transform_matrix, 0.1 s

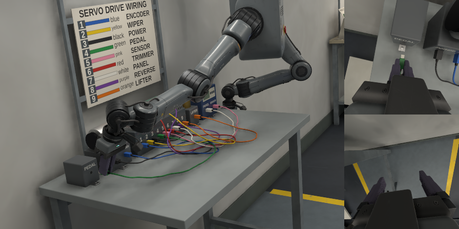R 221 -238 667, 9 -2 -100, -29 -96 -1, 94. L 440 777 879, 40 -13 -91, -30 -95 0, 13. Base. Camera -197 2014 1411, 29 -92 -27, -96 -27 -11
right matrix: 0.951 -0.294 0.093 0.221 -0.294 -0.956 -0.018 -0.238 0.094 -0.010 -0.995 0.667; gripper: 0.094
left matrix: 0.868 -0.299 0.397 0.440 -0.271 -0.954 -0.125 0.777 0.416 0.001 -0.909 0.879; gripper: 0.013
base: 0.000 0.000 0.000

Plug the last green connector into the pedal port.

left matrix: 0.858 -0.317 0.404 0.451 -0.286 -0.948 -0.137 0.772 0.427 0.002 -0.904 0.875; gripper: 0.000
